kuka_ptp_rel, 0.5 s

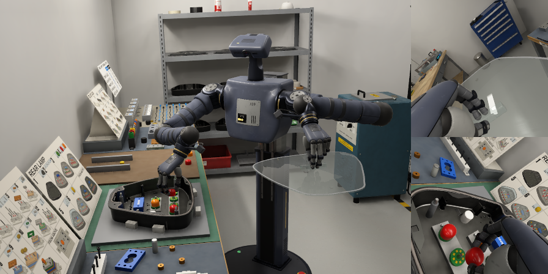R joints 65 15 -66 89 27 -98 76, 611 -42 90, 0 0 -100, 95 -31 0, 24, tips 15 26 124, 24 66 125, 7 66 125, -10 43 56, -22 42 51. L joints 62 90 -48 133 52 -98 82, 429 447 233, 13 14 -98, -68 -71 -19, 7, tips 16 -36 124, 23 -58 126, 6 -58 126, -10 -43 56, -22 -42 51. Torso joints 702. Base. Camera 1667 956 734, -76 -59 -29, -60 80 -4

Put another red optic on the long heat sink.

R: PTP_REL {A1 -0.69, A2 -2.27, A3 -0.97, A4 -3.22, A5 -1.42, A6 1.78, A7 0.43}
R: GRIP(8.8)
L: PTP_REL {A1 -0.02, A2 0.07, A3 -0.02, A4 -0.01, A5 0.02, A6 0.09, A7 0.00}
L: GRIP(0.0)
